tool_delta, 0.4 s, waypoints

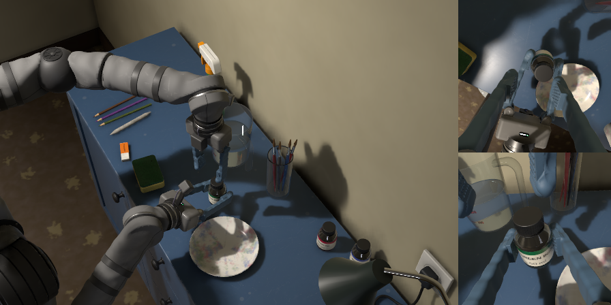R -46 1260 911, 66 37 65, 70 0 -71, 40. L -63 1170 914, -1 100 0, 79 0 -61, 48. Camera 2131, -1 77 64, 100 2 0

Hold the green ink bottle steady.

R498491496503500499490 L502506504499501500500
